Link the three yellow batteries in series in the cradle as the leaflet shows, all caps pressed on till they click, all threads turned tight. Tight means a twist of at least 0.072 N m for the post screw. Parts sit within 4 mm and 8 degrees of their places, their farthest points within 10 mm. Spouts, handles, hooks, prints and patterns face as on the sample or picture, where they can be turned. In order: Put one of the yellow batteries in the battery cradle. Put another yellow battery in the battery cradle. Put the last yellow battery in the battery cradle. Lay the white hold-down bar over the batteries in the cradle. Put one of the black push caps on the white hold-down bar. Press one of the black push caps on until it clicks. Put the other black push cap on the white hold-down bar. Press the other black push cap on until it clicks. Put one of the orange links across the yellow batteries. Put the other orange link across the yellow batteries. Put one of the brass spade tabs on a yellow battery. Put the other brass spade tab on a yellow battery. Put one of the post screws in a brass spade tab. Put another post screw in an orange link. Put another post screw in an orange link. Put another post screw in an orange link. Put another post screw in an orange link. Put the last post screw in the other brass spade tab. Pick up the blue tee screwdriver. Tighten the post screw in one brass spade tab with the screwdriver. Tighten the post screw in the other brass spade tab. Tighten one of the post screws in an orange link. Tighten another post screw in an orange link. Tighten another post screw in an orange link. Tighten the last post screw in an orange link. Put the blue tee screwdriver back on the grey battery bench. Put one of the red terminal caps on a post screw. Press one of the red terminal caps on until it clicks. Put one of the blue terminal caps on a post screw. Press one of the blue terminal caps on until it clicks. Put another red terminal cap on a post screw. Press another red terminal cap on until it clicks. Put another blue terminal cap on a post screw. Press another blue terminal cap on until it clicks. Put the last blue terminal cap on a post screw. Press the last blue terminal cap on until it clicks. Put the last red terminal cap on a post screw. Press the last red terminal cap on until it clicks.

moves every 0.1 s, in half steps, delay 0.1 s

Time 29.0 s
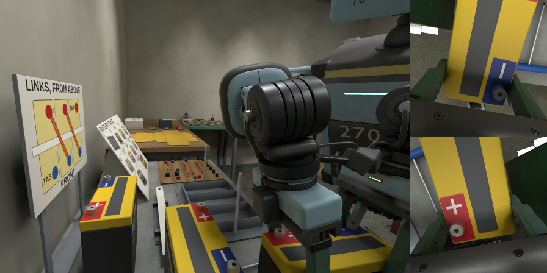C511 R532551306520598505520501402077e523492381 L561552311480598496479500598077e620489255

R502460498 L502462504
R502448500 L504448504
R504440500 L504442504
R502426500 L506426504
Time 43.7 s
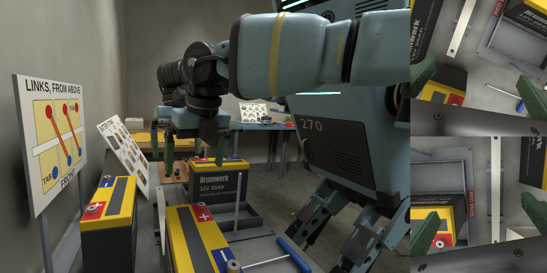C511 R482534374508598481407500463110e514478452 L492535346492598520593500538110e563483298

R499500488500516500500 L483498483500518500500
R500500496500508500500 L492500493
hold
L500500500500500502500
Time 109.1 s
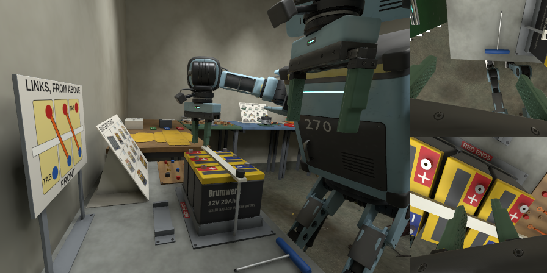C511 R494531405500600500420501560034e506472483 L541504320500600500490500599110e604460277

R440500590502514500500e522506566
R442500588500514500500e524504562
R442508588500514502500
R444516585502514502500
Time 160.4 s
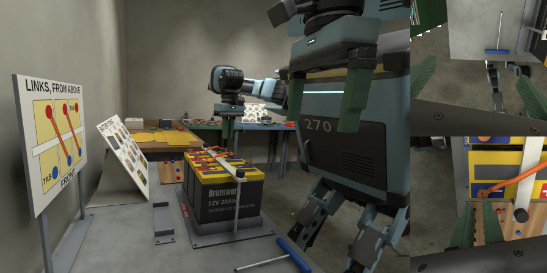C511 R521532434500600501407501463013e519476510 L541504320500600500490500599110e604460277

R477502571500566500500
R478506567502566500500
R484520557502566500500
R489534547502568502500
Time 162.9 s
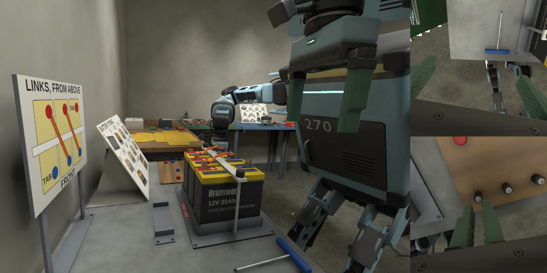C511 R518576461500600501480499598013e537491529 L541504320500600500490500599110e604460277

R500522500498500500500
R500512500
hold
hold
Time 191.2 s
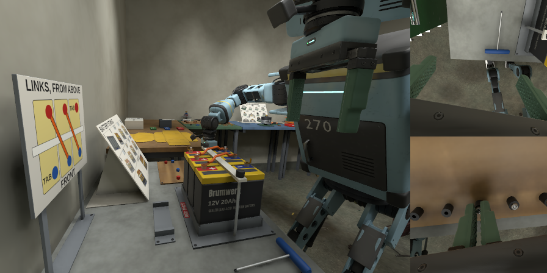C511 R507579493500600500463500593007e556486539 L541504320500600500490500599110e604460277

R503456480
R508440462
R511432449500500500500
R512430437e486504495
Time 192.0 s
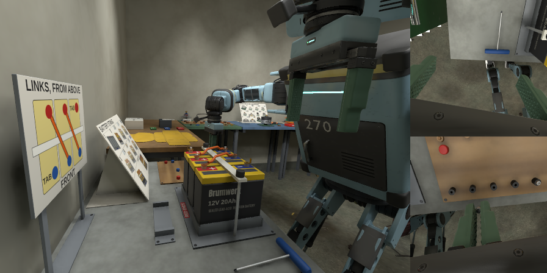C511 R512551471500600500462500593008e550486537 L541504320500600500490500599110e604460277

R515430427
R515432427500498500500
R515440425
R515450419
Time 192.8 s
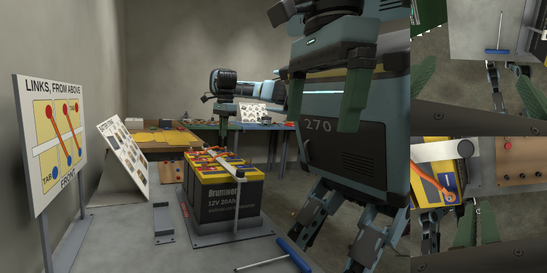C511 R520531434500600500460500592008e519479511 L541504320500600500490500599110e604460277

R523500399
R523500401498498500500e447488394
R520504415e462490407
R516508435e475496428
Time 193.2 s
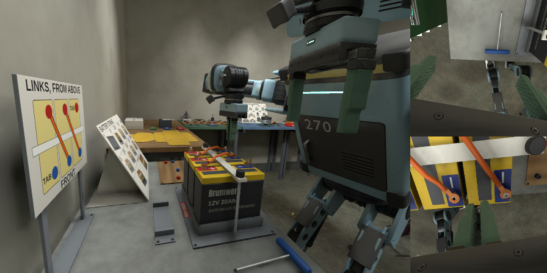C511 R525531413500600500460500592008e507477488 L541505320500600500490500599110e604460277

R509510458
R503510478
R501504492
hold
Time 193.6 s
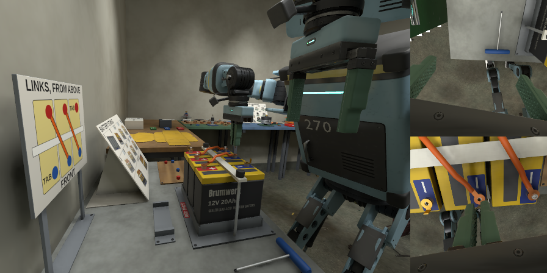C511 R527533407500600500460500592008e505477481 L541504320500600500490500599110e604460277

hold
R500504500
R502510500
R502518502
R500520502
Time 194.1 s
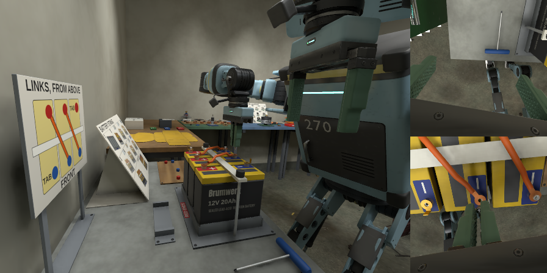C511 R527535407500600500460500592008e505479481 L541504320500600500490500599110e604460277

R500518502
R500512502
R500506500
hold
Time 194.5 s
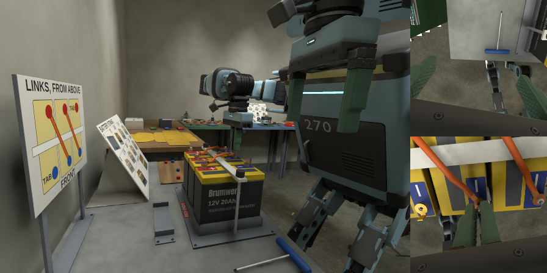C511 R527538408500600500460500592008e505480482 L541504320500600500490500599110e604460277

hold
hold
R500504500
R500506500
R500510500
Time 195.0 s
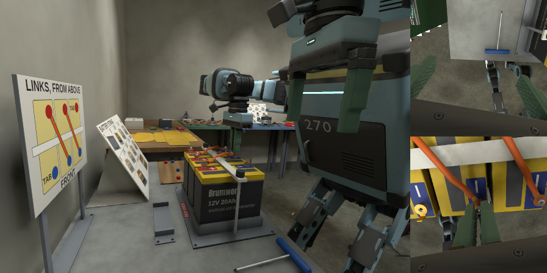C511 R527539408500600500460500592008e505481482 L541504320500600500490500599110e604460277

R500514500
hold
hold
R500504500500500500510
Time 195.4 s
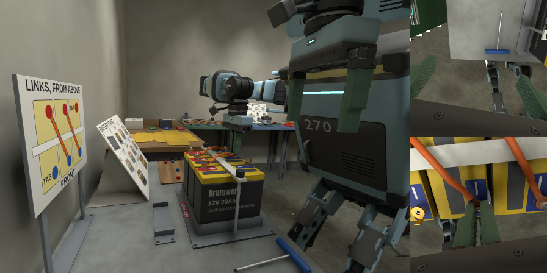C511 R527540408500600500460500592008e505482482 L541504320500600500490500599110e604460277

R500504500500500500505
hold
hold
hold
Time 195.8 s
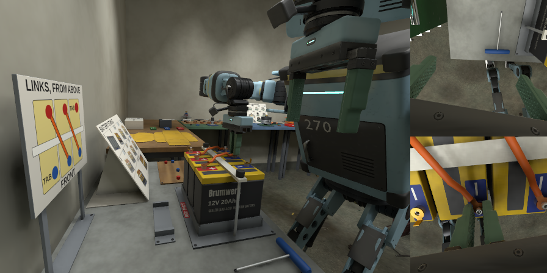C511 R527541408500600500460500592013e505482481 L541504320500600500490500599110e604460277

hold
R500486502
R498472506
R495464520
R491464540
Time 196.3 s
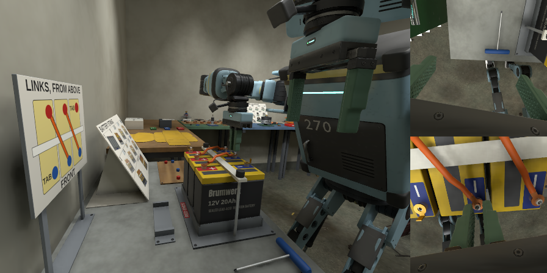C511 R526536409500600500460501592013e506480484 L541504320500600500490500599110e604460277

R484472565e527486570
R478484585e542490593
R478492597502502500500e551506602
R475498603e565510608
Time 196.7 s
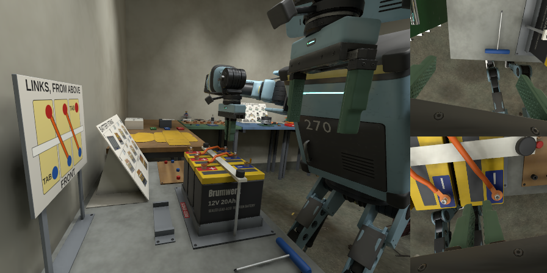C511 R522531426500600499460501592013e514478503 L541504320499600500490500599110e604460277

R477506605
R475506603
R477522599502502500500
R478532595
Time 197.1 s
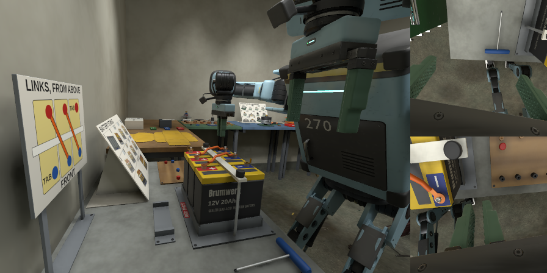C511 R517534449500600500461501592013e532482525 L541504320500600500490500599110e604460277

R480546591
R480554587
R480558585
R480558587e568510533
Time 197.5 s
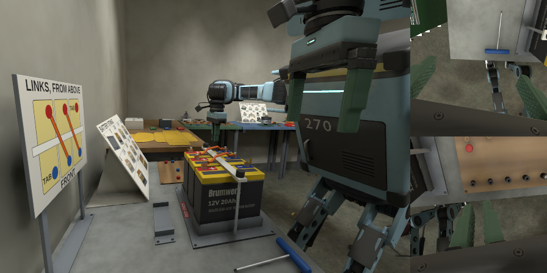C511 R512545468501600500461500592013e549485536 L541504320500600500490500599110e604460277

R480558587500502500500e562510528
R482558587e555506522
R480558587e545500517
R480558587502502502500e537500512
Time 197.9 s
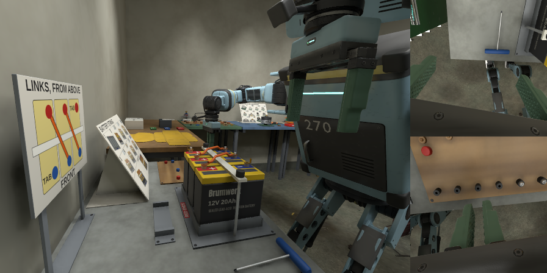C511 R508558488501600499462501593013e561486541 L541504320500600500490500599110e604460277

R483554581
R485548569
R489534551
R492520532500500500500
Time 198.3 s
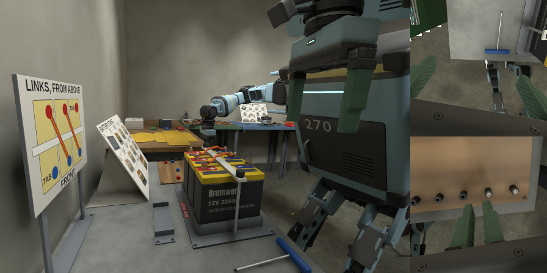C511 R505568503500600500463500593013e565486542 L541504320500600500490500599110e604460277

R497510514
hold
R500500500
hold
R500502500
R500512500
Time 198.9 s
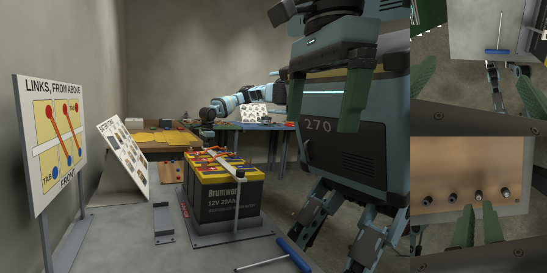C511 R504570505500600500463500593013e565486542 L541504320500600500490500599110e604460277

R500526500
R500538500
R500544498
R500536498
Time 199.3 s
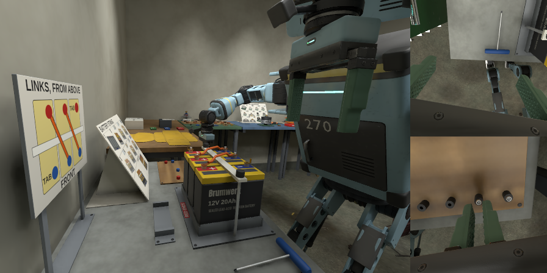C511 R504576505500600500463500593013e561486541 L541504320500600500490500599110e604460277

R500522500
hold
R500502500
hold
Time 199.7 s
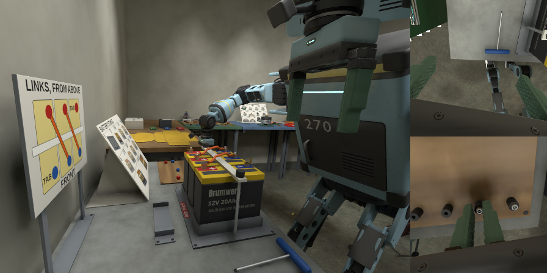C511 R504580505500600500463500593013e560486541 L541504320500600500490500599110e604460277

hold
R500500500500500500487
hold
hold
hold
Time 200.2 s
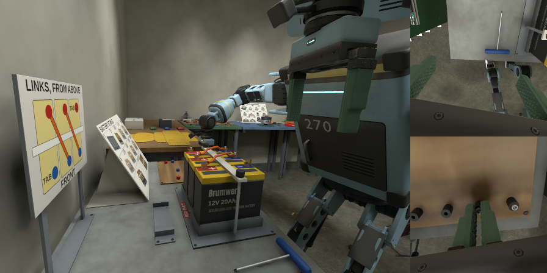C511 R504580505500600500463500593008e560486541 L541504320500600500490500599110e604460277

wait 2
R500488498
R499474492
R498458476e506504502
R499446458e502506500
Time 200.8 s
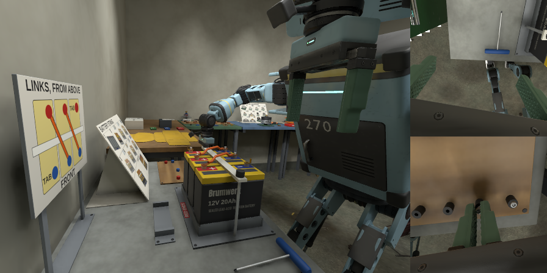C511 R504577503500600500463500593007e561486541 L541504320500600500490500599110e604460277

R498442442e488506495
R497440426
R495440418
R496440416
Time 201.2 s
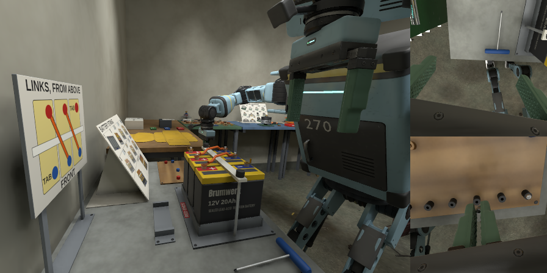C511 R504563489500600500463500593007e556487539 L541504320500600500490500599110e604460277

R496440414
R498442414500498500500
R498442416
R496440416
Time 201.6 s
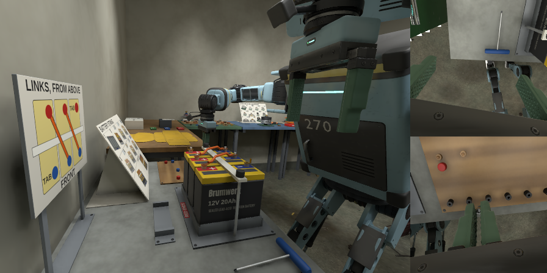C511 R503550471500600501462499593007e544486533 L541504320500600500490500599110e604460277

R496440414
R496444414
R496450414498498498500e432474443
R496456412e434474434
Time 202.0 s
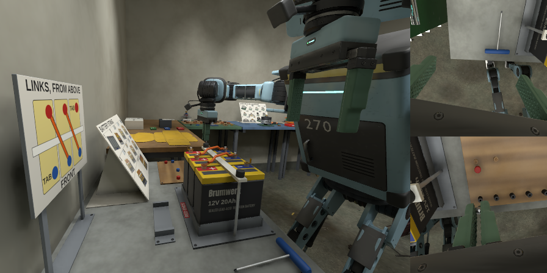C511 R502537452500600501462500592007e528482522 L541504320500600500490500599110e604460277

R496468406e435480428
R498484402e437486422
R497494400e442486414
R495498397e446490406
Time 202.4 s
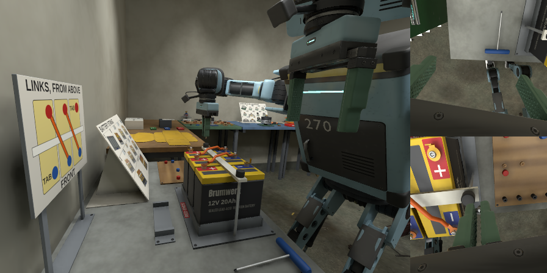C511 R502531431501600500461500592007e514478504 L541505320500600500490500599110e604460277

R495498395498498502500e454488405
R497500396
R497500396
R497502396
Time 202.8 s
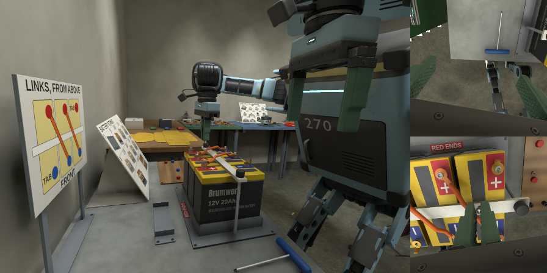C511 R501531408500600500460500592007e506477482 L541504320500600500490500599110e604459277

R495498397500498500500
R496500402e490490405
R498504414e496496416
R497508430e499504430
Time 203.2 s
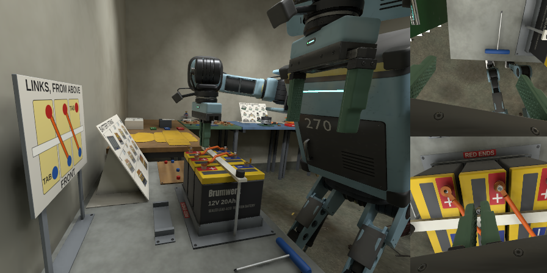C511 R500531386500600501460500591007e503476460 L541504320500600500490500599110e604460277

R497510456e501506458
R497508478
R499504492
hold
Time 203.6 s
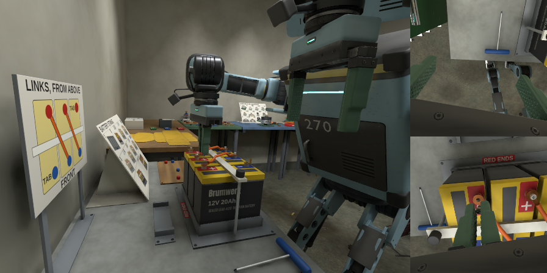C511 R499533377500600500460500592007e503477454 L541504320500600500490500599110e604460277

hold
R500508500
R502518500
R502522500
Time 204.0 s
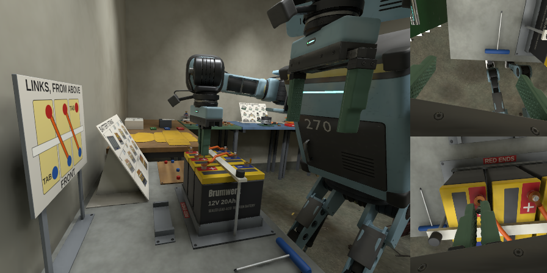C511 R500534377500600500460500592007e503478454 L541504320500600500490500599110e604460277

R500520500
R500514500
hold
hold
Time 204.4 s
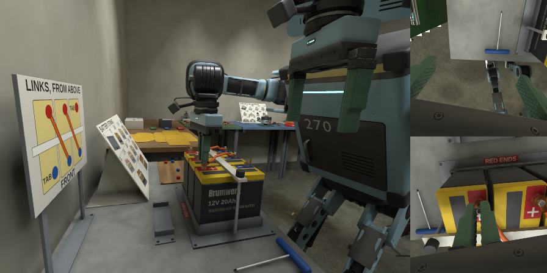C511 R500538377500600500460500591007e503480454 L541504320500600500490500599110e604460277

hold
R500502500
R500504500
R500510500
R500512500
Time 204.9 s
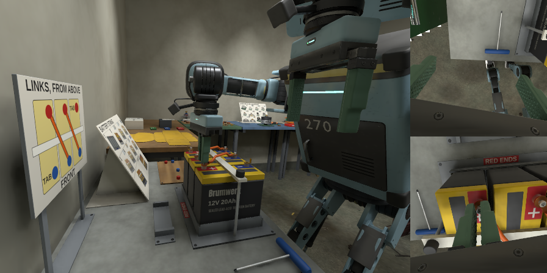C511 R500539377500600500460500591007e503480454 L541504320500600500490500599110e604460277

R500508500
hold
hold
R500502500500500500510
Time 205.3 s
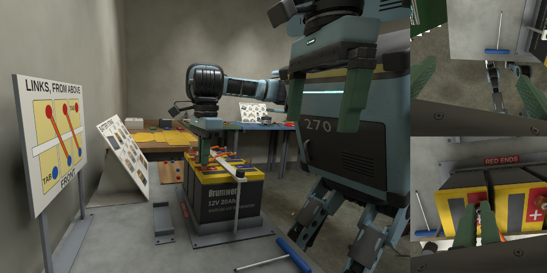C511 R500540377500600500460500591007e503481454 L541504320500600500490500599110e604460277

R500502500500500500506
hold
hold
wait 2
R500486500
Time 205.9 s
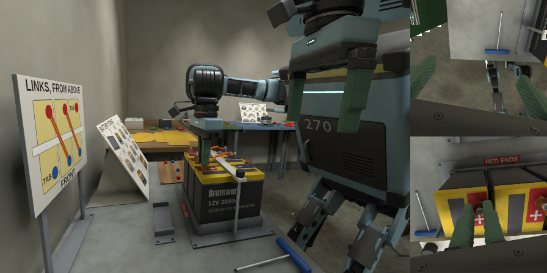C511 R500540377500600500460500591013e503481454 L541504320500600500490500599110e604460277

R500474506
R501466522
R501464542500502500500
R501472570500504500500e502480568
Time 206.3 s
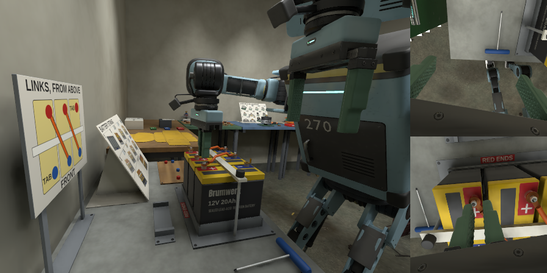C511 R500533382500600500460500592013e503478459 L541504320500600500490500599110e604460277

R500486590500504500500e506484591
R501494602500504498500
R501498604500504498500
R501502606502504500500
